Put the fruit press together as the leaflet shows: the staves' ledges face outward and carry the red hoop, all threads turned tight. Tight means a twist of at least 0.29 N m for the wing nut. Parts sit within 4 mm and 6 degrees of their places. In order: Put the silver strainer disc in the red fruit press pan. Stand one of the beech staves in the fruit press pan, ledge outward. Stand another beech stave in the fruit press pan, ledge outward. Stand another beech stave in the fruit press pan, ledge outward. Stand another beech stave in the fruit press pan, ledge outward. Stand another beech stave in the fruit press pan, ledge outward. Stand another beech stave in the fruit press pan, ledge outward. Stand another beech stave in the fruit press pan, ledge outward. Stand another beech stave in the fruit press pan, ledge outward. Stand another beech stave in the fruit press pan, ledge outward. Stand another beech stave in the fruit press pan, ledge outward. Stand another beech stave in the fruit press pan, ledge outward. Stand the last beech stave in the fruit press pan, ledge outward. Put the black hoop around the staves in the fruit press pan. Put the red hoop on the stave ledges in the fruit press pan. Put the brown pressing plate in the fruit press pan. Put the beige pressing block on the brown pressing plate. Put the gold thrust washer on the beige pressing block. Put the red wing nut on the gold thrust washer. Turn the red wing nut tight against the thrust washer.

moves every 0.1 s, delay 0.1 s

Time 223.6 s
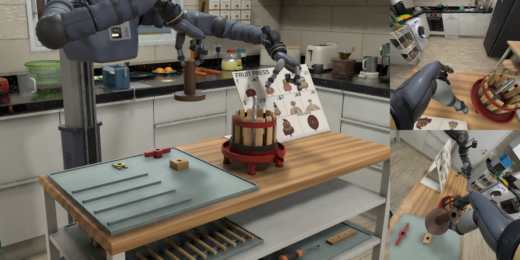C516 R499541592499600501590500543026t515524624i524566625m506564625r490542556l478542551e405516551 L577566624471582451414500551071t515512623i515397625m506456574r490460566l479461559e528521729

R557488499500503499500
R557487497500503499500
R557486495499503499500
R555486495499503499500
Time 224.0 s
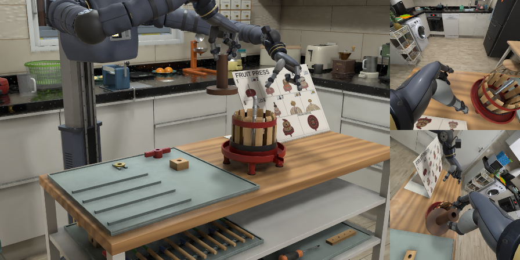C516 R525536592499600501592500539026t515524624i524566625m506564625r490542556l478542551e429514559 L577566624471582451414500551071t515512623i515397625m506456574r490460566l479461559e528521729

R551489495
R543494496499502499500
R528503496
R513510496
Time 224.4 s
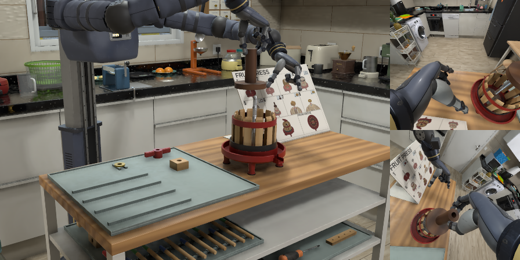C516 R545532591499600500593501536026t515524624i524566625m506564625r490542556l478542551e447508573 L577566625471582451414500551071t515512623i515397625m506456574r490460566l479461559e528521729

R504511496500501499500
R500508497e499501498
hold
hold
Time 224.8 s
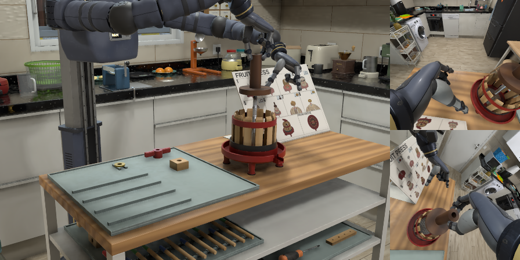C516 R547537590499600500594500535026t515524624i524566625m506564625r490542556l478542551e450508575 L577566624471582451414500551071t515512623i515397625m506456574r490460566l479461559e528521729

R500500500
hold
hold
hold
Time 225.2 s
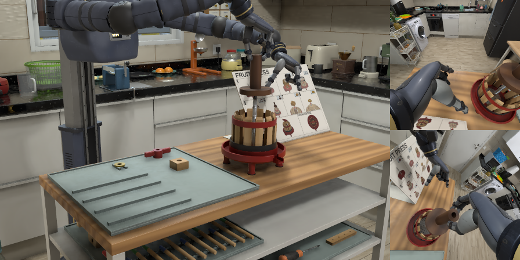C516 R548537590500600500594500535026t515524624i524566625m506564625r490542556l478542551e449508575 L577566625471582451414500551071t515512623i515397625m506456574r490460566l479461559e528521729

R499499499
hold
R499499500
hold
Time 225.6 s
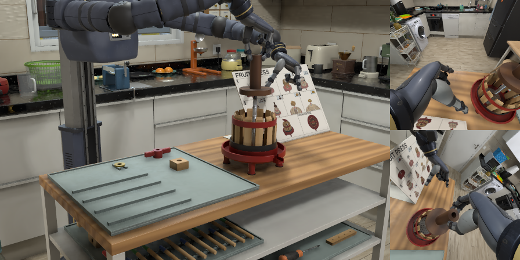C516 R547537590500600500594500535026t515524624i524566625m506564625r490542556l478542551e449508574 L577566624471582451414500551071t515512623i515397625m506456574r490460566l479461559e528521729

hold
hold
R500500500
R500502500
R500505500
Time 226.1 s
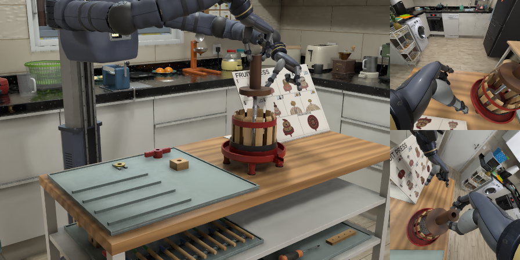C516 R547537590500600500594500535026t515524624i524566625m506564625r490542556l478542551e449508574 L577566624471582451414500551071t515512623i515397625m506456574r490460566l479461559e528521729

R500507499
R500508499
R499509499t501520494i497487496r500501500
R499513500
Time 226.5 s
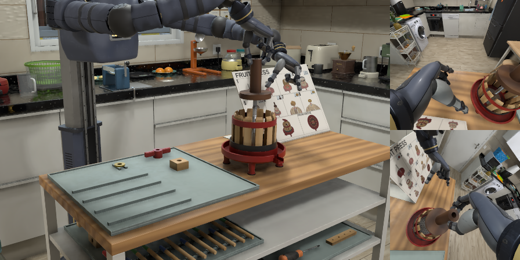C516 R547541589500600500594500535026t515524624i524566625m506564625r490542556l478542551e449510574 L577566624471582451414500551071t515512623i515397625m506456574r490460566l479461559e528521729

R500518500
R500524500
R500530500
R500533500
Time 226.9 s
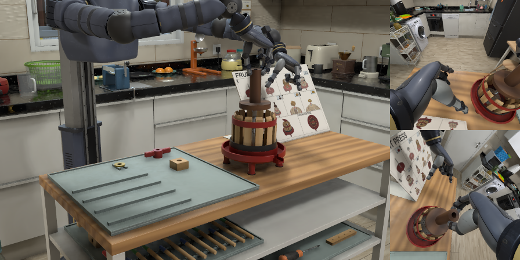C516 R547550589500600500594500535026t515524624i523566625m506564625r490543556l478542551e448514574 L577566625471582451414500551071t515512623i515397625m506456574r490460566l479461559e528521729

R499533501
R499533501
R499533500e498512501
R499534500e499514503
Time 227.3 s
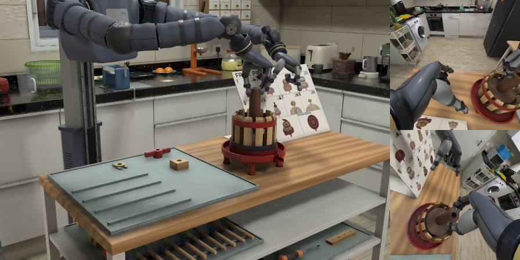C516 R548565590500600500594500535026t515524624i523566625m506564625r490543556l478542551e447522575 L577566624471582451414500551071t515512623i515397625m506456574r490460566l479461559e528521729

R499533499e499515504
R499529500
R499522500
R499514500
